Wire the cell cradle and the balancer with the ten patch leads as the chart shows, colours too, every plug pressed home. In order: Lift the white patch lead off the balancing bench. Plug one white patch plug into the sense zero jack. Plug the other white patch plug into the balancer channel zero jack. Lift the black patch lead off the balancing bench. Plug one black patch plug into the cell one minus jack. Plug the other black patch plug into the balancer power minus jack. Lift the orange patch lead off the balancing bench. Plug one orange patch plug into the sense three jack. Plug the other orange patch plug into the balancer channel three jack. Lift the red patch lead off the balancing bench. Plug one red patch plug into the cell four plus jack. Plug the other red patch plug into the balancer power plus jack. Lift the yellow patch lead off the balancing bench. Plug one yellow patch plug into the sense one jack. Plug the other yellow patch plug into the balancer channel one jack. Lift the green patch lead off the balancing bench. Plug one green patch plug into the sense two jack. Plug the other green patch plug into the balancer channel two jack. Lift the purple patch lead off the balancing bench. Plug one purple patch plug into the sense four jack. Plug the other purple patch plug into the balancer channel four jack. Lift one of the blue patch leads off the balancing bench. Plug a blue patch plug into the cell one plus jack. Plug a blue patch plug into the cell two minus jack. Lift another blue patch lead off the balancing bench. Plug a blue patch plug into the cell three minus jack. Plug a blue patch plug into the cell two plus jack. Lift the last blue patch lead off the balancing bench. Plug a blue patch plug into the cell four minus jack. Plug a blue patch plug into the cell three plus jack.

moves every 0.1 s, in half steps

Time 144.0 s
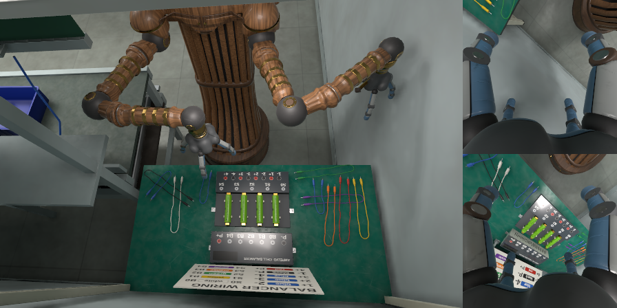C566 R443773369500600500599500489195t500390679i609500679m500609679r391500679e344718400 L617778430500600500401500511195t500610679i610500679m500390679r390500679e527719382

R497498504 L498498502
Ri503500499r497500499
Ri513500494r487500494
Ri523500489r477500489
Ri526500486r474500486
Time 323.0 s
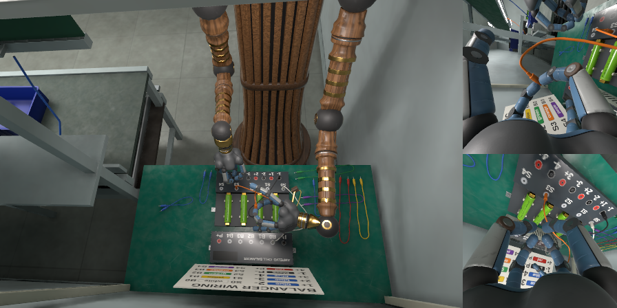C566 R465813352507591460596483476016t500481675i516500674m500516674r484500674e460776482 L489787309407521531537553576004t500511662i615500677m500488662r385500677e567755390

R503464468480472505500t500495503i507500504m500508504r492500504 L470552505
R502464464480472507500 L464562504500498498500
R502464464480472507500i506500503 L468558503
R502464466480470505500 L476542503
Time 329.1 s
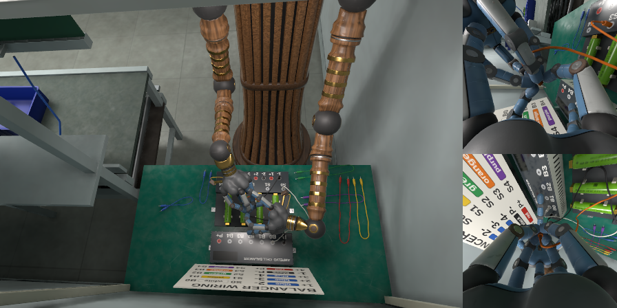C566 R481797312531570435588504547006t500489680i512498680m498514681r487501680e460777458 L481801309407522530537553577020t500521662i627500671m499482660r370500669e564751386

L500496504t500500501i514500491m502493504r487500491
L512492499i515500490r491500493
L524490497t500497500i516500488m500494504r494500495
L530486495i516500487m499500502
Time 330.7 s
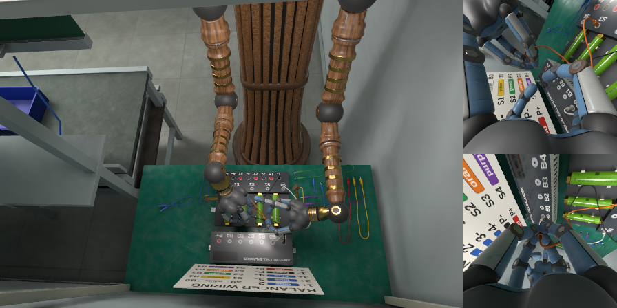C566 R477802301532585458578501562006t500489680i512499680m498514681r487499680e463773431 L502800303408539503514527595021t500520663i642500661m500479663r354500657e573765406

R484512459527480515500t499519488i475508484m504470480r527498482 L540518506517472485500
R486512459525482513500t499519488 L542520510517472485500
R484514459525482513500t499519488 L545520512517472485500
R486514459525480515500t499519488 L549520514517472485500
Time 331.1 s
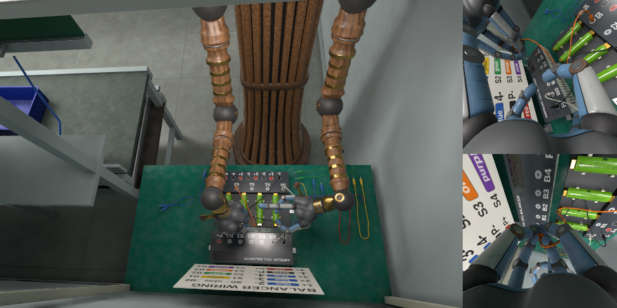C566 R473806292528594481568495573005t500489679i512499680m498514681r487500680e463763408 L512805304414550489495513599021t500520663i643500660m500479663r354500657e575770417

R486516459525482515500t499519488r527499483 L553522516515474485500
R486528463521484513500t499519488 L555522518515474485500
R489544468517486511500t499519488 L555520520517472485500
R493560482510492508500t499518488 L557520525517472483500
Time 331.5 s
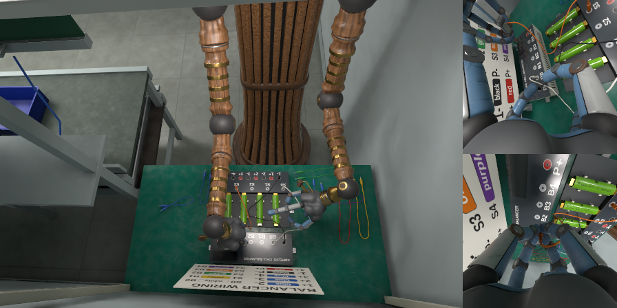C566 R470814284520598501558487580005t500490679i512499680m498514681r487500680e461749388 L525810307424562479474502597021t500520663i643500660m500479663r354500657e578773427

R496566496t499518488r527499482 L561520529517474483500
R500562504498500502500t499518488 L564520533517474485500
R502548504t499518489m504469479 L566518535517472485500
R500526504t499518489 L566518539517472483500
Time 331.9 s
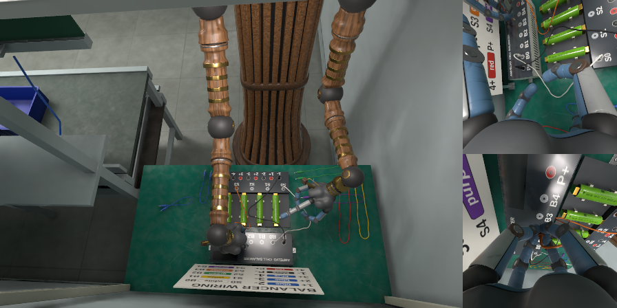C566 R470827283518598504557486581005t500490679i512499680m498514681r487500680e461746385 L540815313438574473454493588021t500520663i643500660m500479663r354500657e580776436

R500508502t499516491i479508487m505472482r523500485 L568518541517474483500
Rt499513493i483508490m505476485r520500488 L568516545517474483500
Rt499513492 L570514547517472483500
Rt499513492 L570514553517472483500
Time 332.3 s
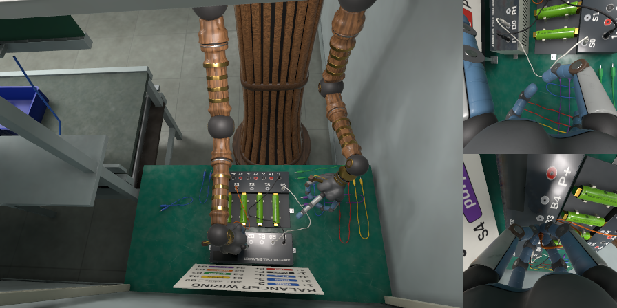C566 R470829283518598503558487581006t500489679i513500680m498515681r487500680e461746385 L556820323454584472435490575021t500520663i643500660m500479663r354500657e582777446

Rt499513492i482508489 L571512557519474483500
Rt499512493 L571508561519474483500
Rt499512493 L571506563517474483500
Rt499512493 L571506567517474483500
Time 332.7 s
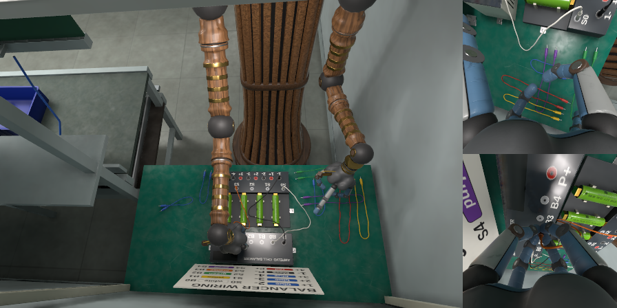C566 R470829283518598503558487581006t500490679i513500680m499515681r488500680e461746385 L573822336471593476419490558021t500520663i643500660m500479663r354500657e584777455

Rt499512493 L569504569519472485500
Rt499512493r519500488 L567502573519472485500
Rt499512493 L568500577519474483500
Rt499512493 L568504577519474483500e511496530
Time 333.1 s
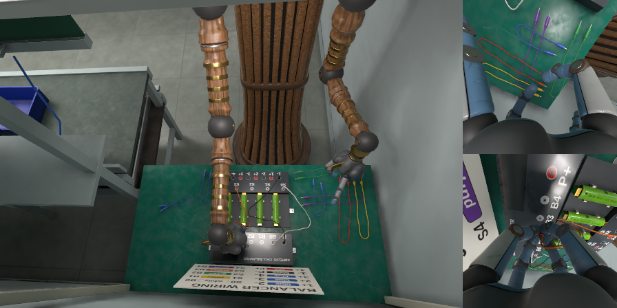C566 R470829283518598503558487581006t500490679i513500680m499515681r488501680e461746385 L590823352487598484408493538021t500520663i643500660m500479663r354500657e585777465

Rt499512493m504475484r519501488 L561514575519474483500
Rt499512493 L547544564515480487500
Rt499512493 L534574547512486491500
Rt499512493 L517592527
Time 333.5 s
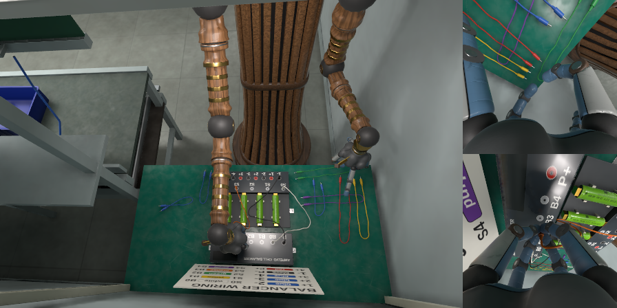C566 R470829283518598503558487581006t500490679i513500680m499515681r488501680e461746385 L601833366497600494402499522021t500520663i643500660m500479663r354500657e587776473

Rt499512493 L504594510502498496500
Rt499512493r519501489 L498580504
Rt499512493 L496558502
Rt499511493m504474484 L498530502
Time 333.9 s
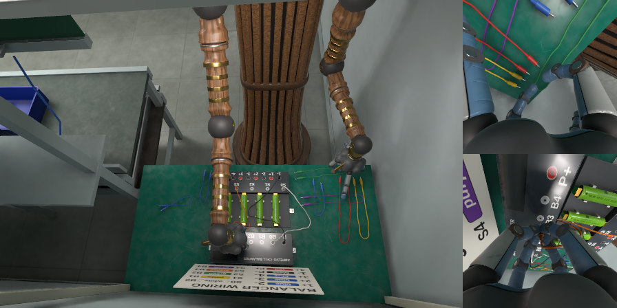C566 R470829283518598503558487581006t500490679i513500680m499515681r487501680e461746385 L602851367499600495402500520021t500520663i643500660m500479663r354500657e587776474

Rt499511493
Rt499511493
Rt499511494i482507489
Rt499511494
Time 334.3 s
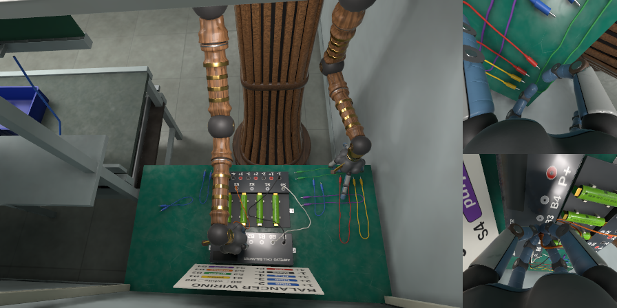C566 R470829283518598503558487581006t500490679i513500680m499515681r487501680e461746385 L602852367499600495402500521021t500520663i643500660m500479663r354500657e587776474

Rt499511494r519502489
Rt499511494 L498500500
Rt499511494
Rt499511494
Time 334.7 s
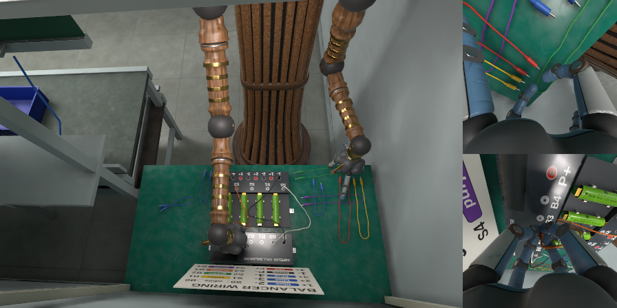C566 R470829283518598503558487581006t500490679i513500680m499515681r487501680e461746385 L602852367499600495402500521021t500520663i643500660m500479663r354500657e587776474

Rt499511494
Rt499511494
Rt499511494
R498500502t499511494
R498506502500500502500t499511494
R498510502500500504500t499511494
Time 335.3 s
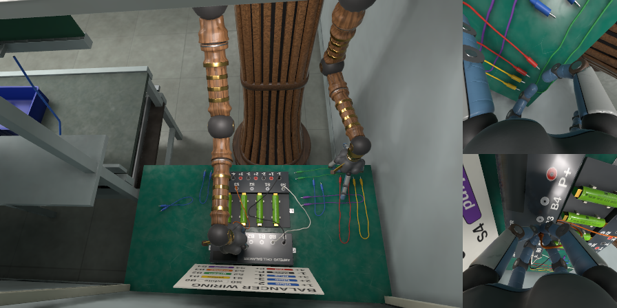C566 R470830283517598503558487581006t500490679i513500680m499515681r487501680e461746385 L602852367499600495402500521021t500520663i643500660m500479663r354500657e587776474

R500512502500500504500t499511494
R500508502t499511494r519503489
R500502502t499511494
Rt499511494
Rt499510494
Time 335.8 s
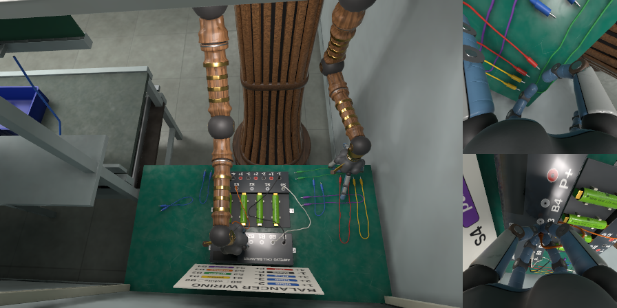C566 R470832283516599503558488581006t500490679i513500680m499515681r487501680e461745384 L602852367499600495402500521021t500520663i643500660m500479663r354500657e587776474

Rt499510494
Rt499510494
R498500502t499510494m504473483
R498504502500500502500t499510494
R498508502t499510494
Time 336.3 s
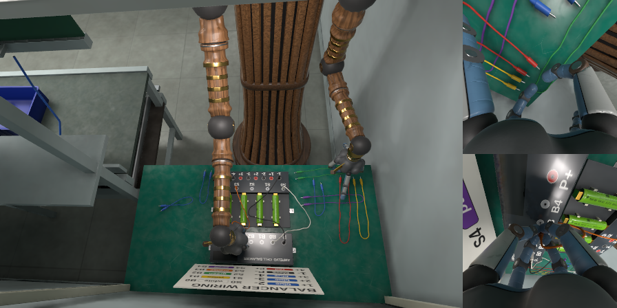C566 R469833283515599504558488581006t500490679i513500680m499515681r488501680e461745384 L602852367499600495402500521021t500520663i643500660m500479663r354500657e587776474

R500508502t499510494
R500506504498500500500t499510494
R500506504t499510494
R500506504t499510495i481507489
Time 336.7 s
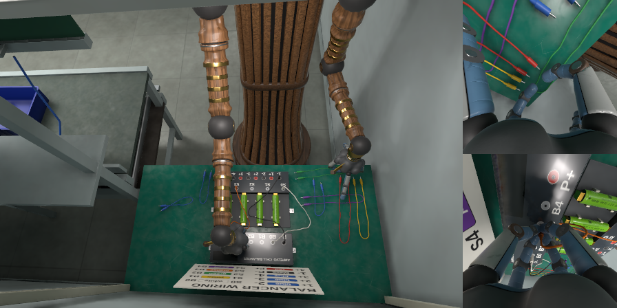C566 R469834283515599503558489581006t500490679i513500680m499515681r488501680e461745384 L602852367499600495402500521021t500520663i643500660m500479663r354500657e587776474

Rt499510495
Rt499512493i479507487m504471481r521503487
R498502502t499514492i476507485m504469479r523503485
Rt499515491i474507483m504466477r525503484
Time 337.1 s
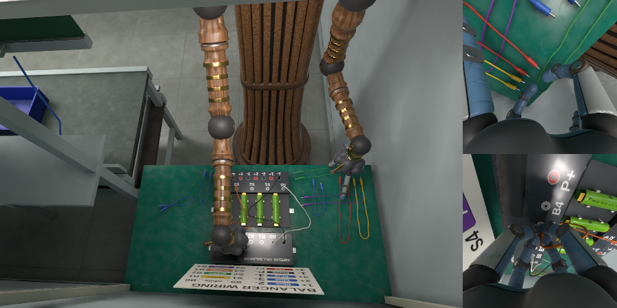C566 R469835283515599503558489581006t500490679i513500680m499515681r488501680e461745384 L602852367499600495402500521021t500520663i643500660m500479663r354500657e587776474

Rt499518488i470507479m504460470r529503480
R500506504t499520487i467506476m504459469r532503477
R500510504t499520487
R498512504t499520487r532503477
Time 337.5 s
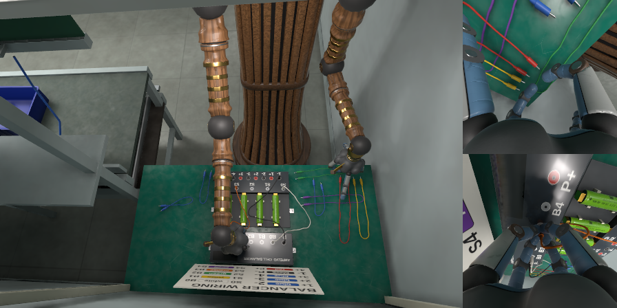C566 R469836283515599503558489581005t500491679i512500680m499515681r488502679e461745383 L602852367499600495402500521021t500520663i643500660m500479663r354500657e587776474

R498512502t499520487i467507476
R500516504t499520487
R500518504t499519487
Rt499519488
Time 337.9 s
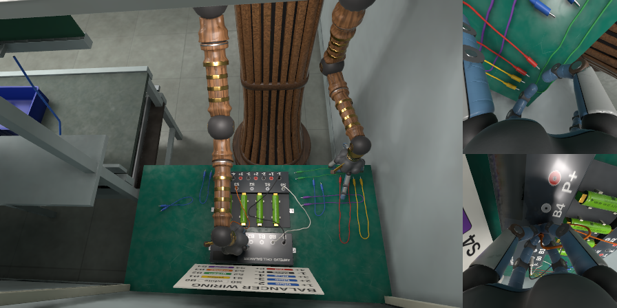C566 R469837283515599503558489581005t500491679i512500680m499515681r488502679e461743382 L602852367499600495402500521021t500520663i643500660m500479663r354500657e587776474

Rt499519488
Rt499519488m504459468
hold
Rt499514491i474503483m503467478r525502484 L500502500
Rt500505497i491502495m501488494r509501495 L498522500
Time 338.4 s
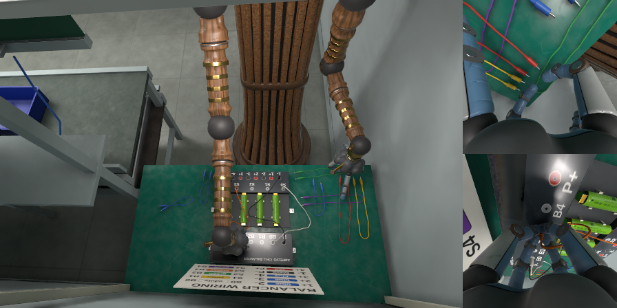C566 R469837283515599503558489581005t500491679i512500680m499515680r488502679e461743382 L602852367499600495402500521021t500520663i643500660m500479663r354500657e587776473

Rt500499500i501500500m500501500r499500500 L498542502500502502500
R498504504t500499500m500501500r499500500 L498546502
R500500504t500498500i502500500m500501500r498500500 L498540500
R500494504t500498499m500501499r498500499 L498530500
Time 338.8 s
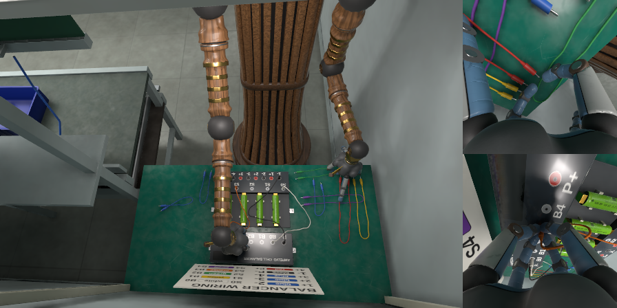C566 R469838283515599503558489581010t500488679i515499680m498518681r486502680e461744383 L602862366498600495402499521021t500520663i643500660m500479663r354500657e587776472

R500488504i501501499 L498518498
R500478504t500493500i506501499m501506499r494500500 L497508488
R498470504t500497500i502500499m501501499r498499500 L495502476
R500462502t500492501i506500500m501505499r494499500 L493502468t500501501
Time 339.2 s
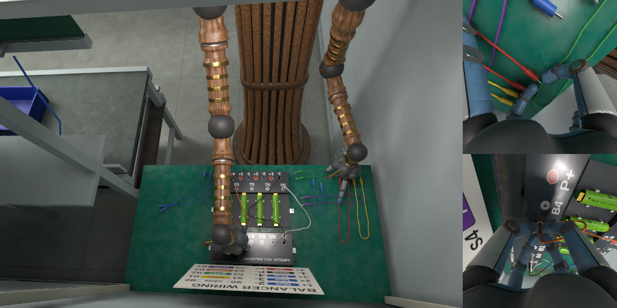C566 R469833283515599502558489581018t500483679i518500679m499521680r482502679e461746384 L601864364498600495402499522020t500519662i643500660m500480663r354500657e586776469

R500450500t500489500i510500500m501508499r490499500 L492502466t500502502
R500434500t500488500i511500500m501509499r489499500 L493500472
R500420502e508496496 L495500484t500503503
R500412502e508492492 L498498498m501500500
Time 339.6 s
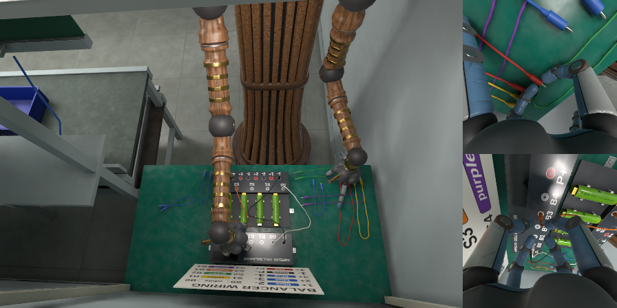C566 R469819283515599502558490581038t500471679i528500679m500528679r472500679e462747386 L600865359498600495402499522019t500519661i643500660m499480662r354500657e586777465

R500412502e503490488 L500500510t500503503
R498426502 L501504514t500503503
R498446504 L501506514t500504503
R498472504
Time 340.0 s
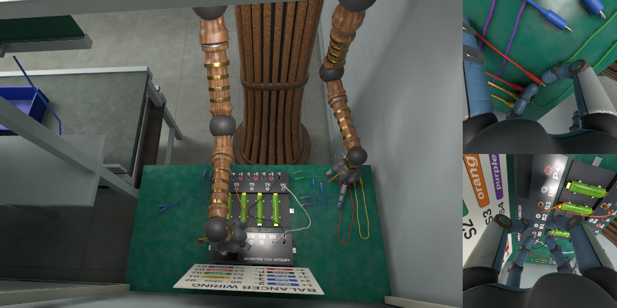C566 R469803283515599502558490581040t500470679i530500679m500530679r471500679e462747385 L600864360498600494402499521019t500519662i643500660m500480663r354500657e586777466

R500490502 L501506512t500504504
Lt500505504
hold
L501504512m499500501
